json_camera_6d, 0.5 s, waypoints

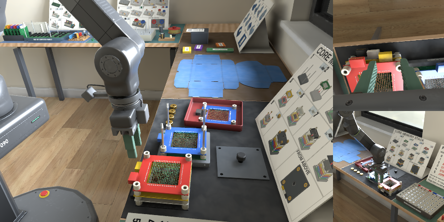R -79 88 654, 9 86 50, 14 -51 85, 38. Base. Camera 1241, -4 -86 -50
{"arm": {"position": [-0.079, 0.088, 0.654], "rotation": [-0.986, 0.010, 0.165, 0.137, -0.510, 0.849], "gripper": 0.038}, "base": [0.000, 0.000, 0.000]}

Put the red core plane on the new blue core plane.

{"arm": {"position": [-0.085, 0.116, 0.598], "rotation": [-0.989, -0.030, 0.142, 0.138, -0.503, 0.853], "gripper": 0.038}, "base": [0.000, 0.000, 0.000]}
